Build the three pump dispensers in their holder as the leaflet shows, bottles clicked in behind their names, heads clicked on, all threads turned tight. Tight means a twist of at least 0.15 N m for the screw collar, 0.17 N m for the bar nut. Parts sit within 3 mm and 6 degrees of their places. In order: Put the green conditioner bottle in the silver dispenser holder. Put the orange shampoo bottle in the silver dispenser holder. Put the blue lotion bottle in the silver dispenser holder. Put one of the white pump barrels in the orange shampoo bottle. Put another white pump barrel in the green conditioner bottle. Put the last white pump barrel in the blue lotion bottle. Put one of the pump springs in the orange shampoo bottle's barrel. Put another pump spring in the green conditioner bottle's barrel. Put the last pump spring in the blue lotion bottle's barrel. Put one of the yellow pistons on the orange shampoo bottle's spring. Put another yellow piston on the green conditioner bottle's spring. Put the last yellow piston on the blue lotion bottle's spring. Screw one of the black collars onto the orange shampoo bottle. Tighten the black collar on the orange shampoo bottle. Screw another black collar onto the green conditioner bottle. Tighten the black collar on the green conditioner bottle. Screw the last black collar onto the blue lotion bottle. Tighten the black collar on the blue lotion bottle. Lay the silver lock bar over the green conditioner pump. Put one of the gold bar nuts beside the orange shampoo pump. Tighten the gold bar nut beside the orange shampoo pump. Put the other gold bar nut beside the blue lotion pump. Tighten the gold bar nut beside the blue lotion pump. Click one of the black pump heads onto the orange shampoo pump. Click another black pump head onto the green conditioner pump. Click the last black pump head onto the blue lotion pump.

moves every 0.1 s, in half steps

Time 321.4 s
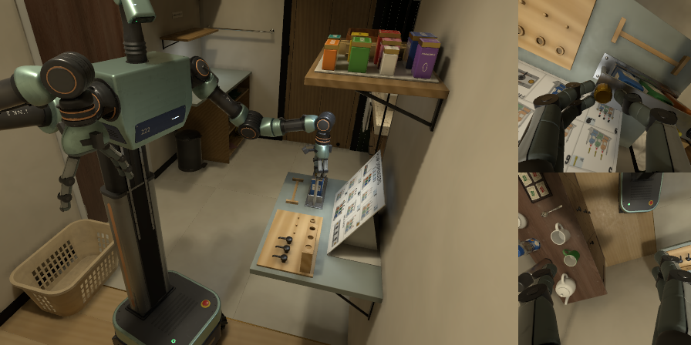C530 R419598398500600500549500587126t500425646i512574647m488574647e344564395 L567679557500600500473500596025t500521645i512479647m488480647e494636583

L496498501500390500500
L496498499500386500500
L497498499500386500500
L497498499500388500500
L497498499500388500500
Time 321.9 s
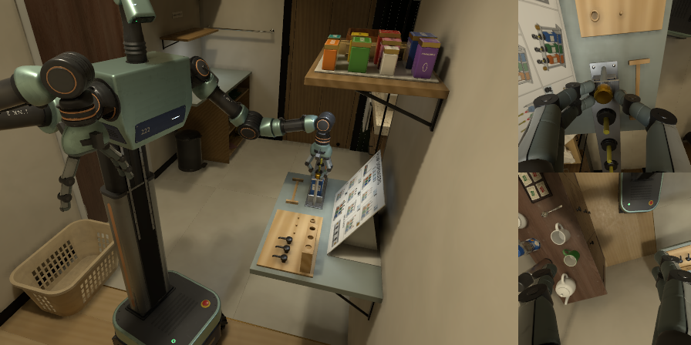C530 R419598398500600500549500587126t500425646i512574647m488574647e344564395 L567679557500600500404500529025t500522645i512479647m488480647e494636583

L497498499499388498500
L498498501499390498500
L500498500500390500500
L500498500500386500500
L500498500500388500500
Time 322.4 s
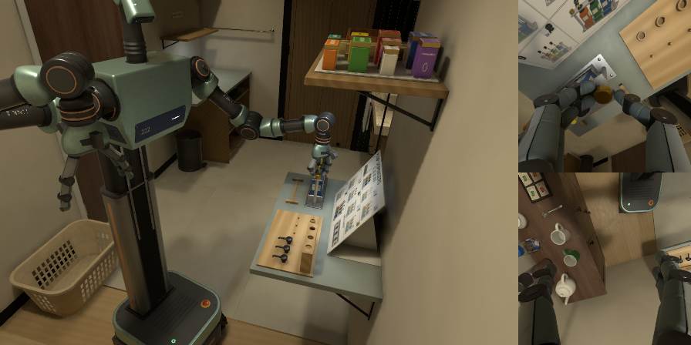C530 R419598398500600500549500587126t500425646i512574647m488574647e344564395 L567679556500600500425500434025t500522645i512479647m488480647e494636583

L500500500500388500500
L500498500500390500500
L501498502500388500500
L501498502500390500500
L501498502500386500500
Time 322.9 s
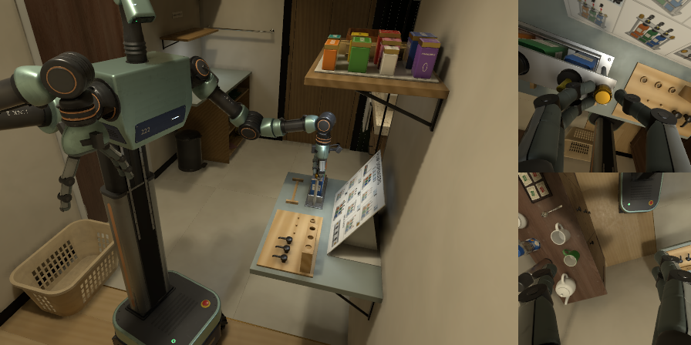C530 R419598398500600500549500587126t500425646i512574647m488574647e344564395 L568679556500600500514500401025t500522645i512480647m488480647e494636582

L499500503500386500500
L499498503499394498500
L499498503500430500500
hold
L499498503500496500500
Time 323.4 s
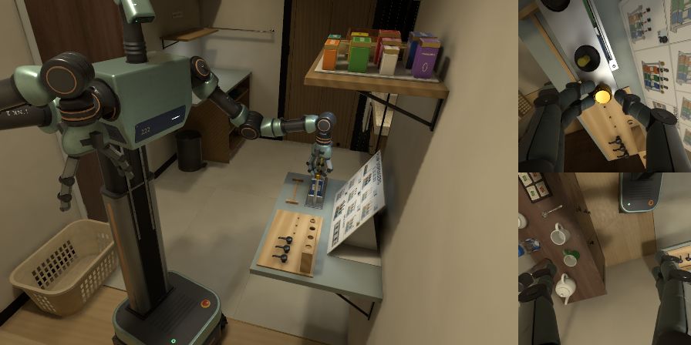C530 R419598398500600500549500587126t500425646i512574647m488574647e344564395 L568679556500600500576500435025t500522645i512480647m488480647e494636582

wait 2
Lt500496500i500505500m500504500
Lt500495500m500505500
Lt500495500i500506500m500505500
Lt500495500i500506500m500502500
Lt500497499i500503499m500503499
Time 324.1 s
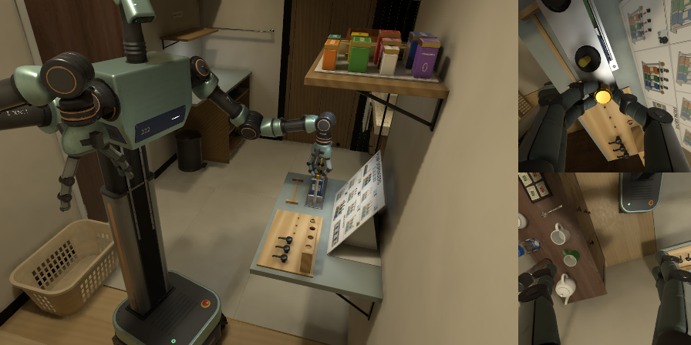C530 R419598398500600500549500587126t500425646i512574647m488574647e344564395 L568679557500600500576500435017t500518646i512484648m488483647e494636583

L500500500t500492496i500507497m500507497
Lt500487494i500511495m500511496
Lt500486494i500512495m500512496
L498498501500508500500t500486494i500512495
L498500501500546500500m500512496
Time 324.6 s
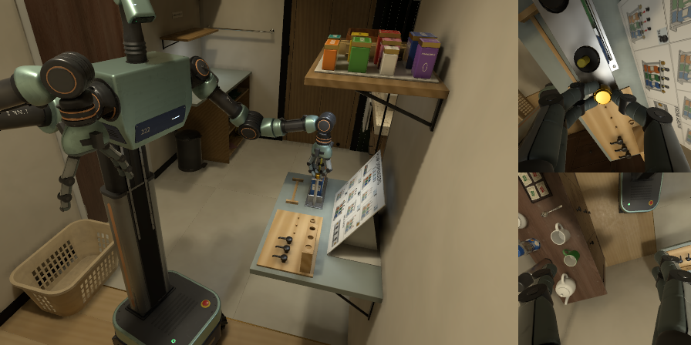C530 R419598398500600500549500587126t500425646i512574647m488574647e344564395 L568679557500600500572500431015t500516645i512485646m488484646e494636582

L498502501499586498500
L496502499499606498500
L496502501500610500500
L496502501500614500500
L496502501500614500500
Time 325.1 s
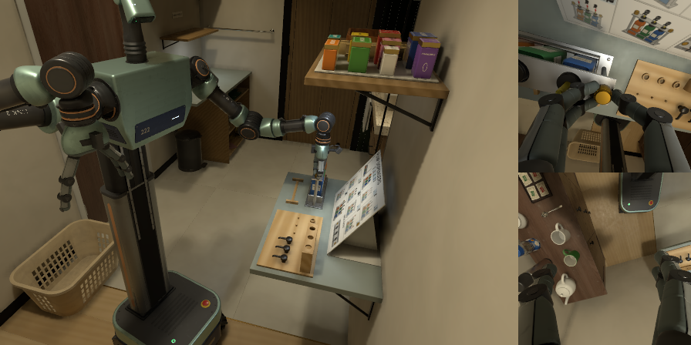C530 R419598398500600500549500587126t500425646i512574647m488574647e344564395 L567679556500600500485500401015t500516645i512485646m488485646e494636583

L496502501500614500500
L497502503500610500500
L497502503500614500500
L497502503500612500500
L497502503501612502500
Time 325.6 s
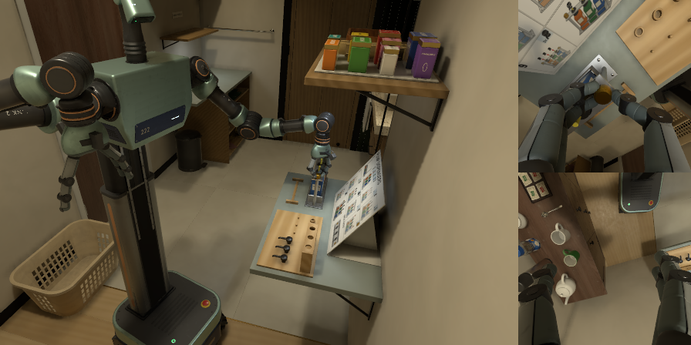C530 R419598398500600500549500587126t500425646i512574647m488574647e344564395 L567679557501600500409501459015t500516645i512485646m488485646e493637583

L498502505501614502500
L498502505500614500500
L498502505500612500500
L499502504500612500500
L499502504501612502500
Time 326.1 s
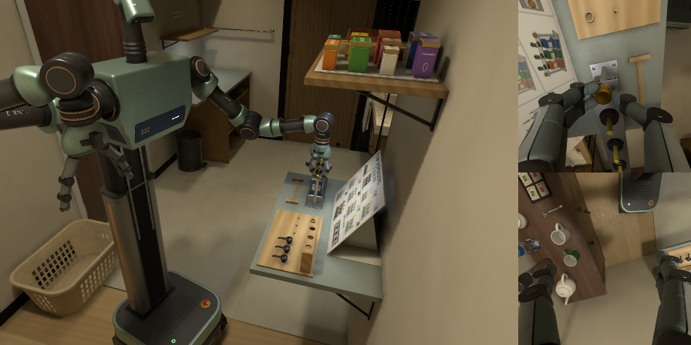C530 R419598398500600500549500587126t500425646i512574647m488574647e344564395 L567679557501600500417500556015t500516645i512485646m488485646e493637583

L499502504501612502500
L501502504500612500500
L501502504500614500500
L501502504500612500500
L501502504500610500500
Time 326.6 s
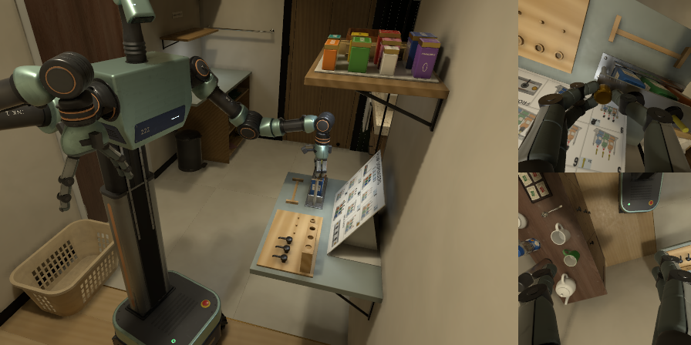C530 R419598398500600500549500587126t500425646i512574647m488574647e344564395 L567679557501600500503500600015t500516645i512485646m488485646e494636583

L501502502500614500500
L501502502500614500500
L503502501501612502500
L503502501501612502500
L500502500500614500500
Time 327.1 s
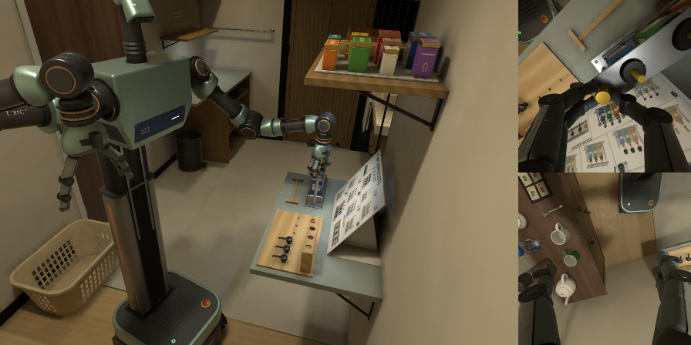C530 R419598398500600500549500587126t500425646i512574647m488574647e344564395 L568679557500600500581500559015t500516645i512485646m488485646e494636583

L500502500499612498500
L500502500500604500500
L500502500500568500500
L500502500500526500500
hold
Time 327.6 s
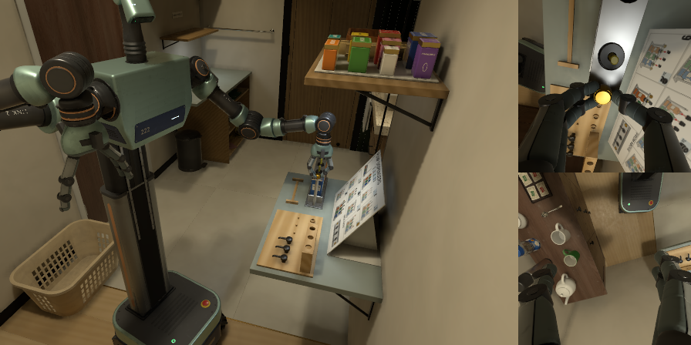C530 R419598398500600500549500587126t500425646i512574647m488574647e344564395 L568679557500600500600500492015t500516645i512485646m488485646e494636582

hold
Lt500490496i500509497m500508497
Lt500496499i500503499m500503499
Lt500501500i500499500m500499500
Lt500502500i500498500m500498500
Lt500503500i500497500m500497500
Lm500498500
hold
L497498503
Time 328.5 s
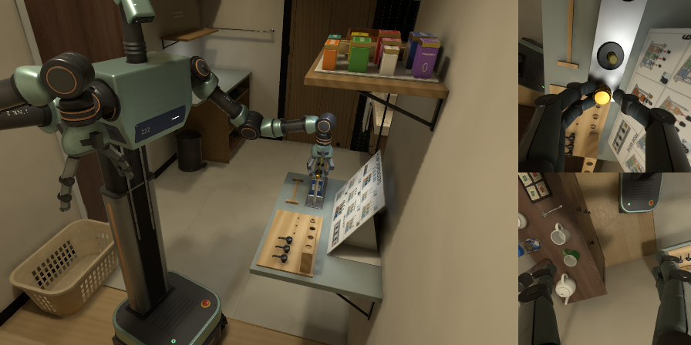C530 R419598398500600500549500587126t500425646i512574647m488574647e344564395 L568680557500600500600500492022t500520645i512481646m488481646e494636582

L497498503500492500500
L497498503500456500500
L499498503500414500500t500501500i500499500m500499500
L499496504500394500500
L498494505500386500500t500501500m500499500
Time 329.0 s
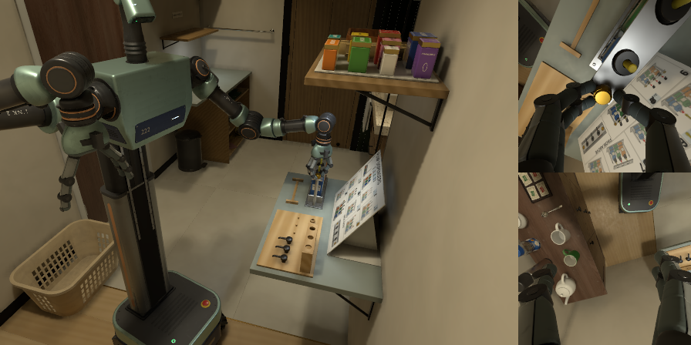C530 R419598398500600500549500587126t500425646i512574647m488574647e344564395 L568679557500600500591500541023t500520645i512480647m488480647e494636583

L497494503500388500500m500499500
L497498503500388500500t500501500
L496498501500386500500
L494498502500388500500
L496498501500388500500
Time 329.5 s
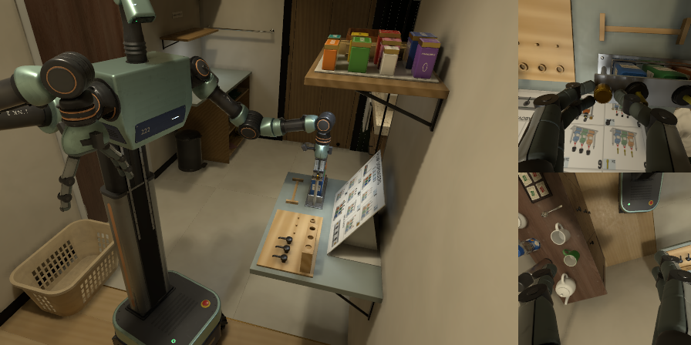C530 R419598398500600500549500587126t500425646i512574647m488574647e344564395 L567679557500600500513500599025t500521645i512480647m488480647e494636583

L496500501500388500500
L496498501500388500500
L496498501500390500500
L498498501500388500500
L497498499500386500500
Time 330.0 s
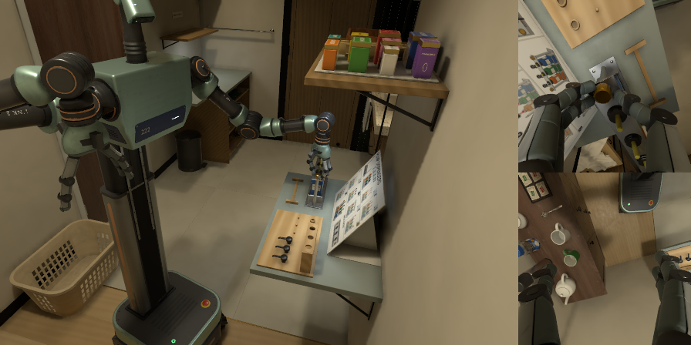C530 R419598398500600500549500587126t500425646i512574647m488574647e344564395 L567679557500600500423500564025t500521645i512480647m488480647e494636584

L497498499499388498500
L497498499499390498500
L498498501500390500500
L497498499500388500500
L499498498500388500500
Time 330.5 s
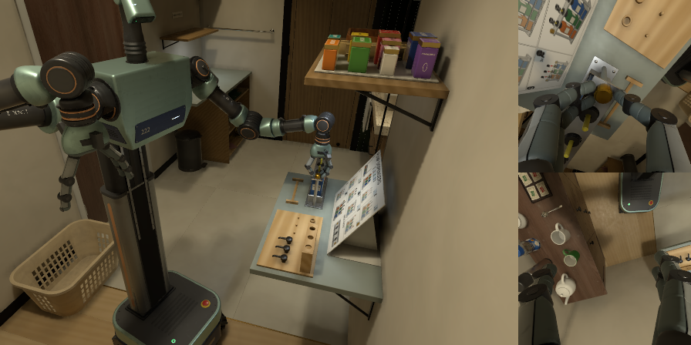C530 R419598398500600500549500587126t500425646i512574647m488574647e344564395 L567679557500600500405500469025t500521645i512480647m488480647e493637583

L500500500500388500500
L500498500500386500500
L500498500500388500500
L500498500500390500500
L501500502500386500500
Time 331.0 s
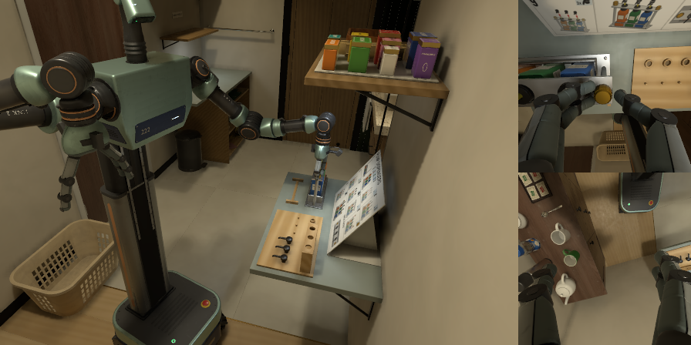C530 R419598398500600500549500587126t500425646i512574647m488574647e344564395 L567679556500600500476500403025t500521645i512480647m488480647e494636582

L501498502499388498500
L501498502499386498500
L499498504500388500500
L499498504500396500500
L499498503500430500500
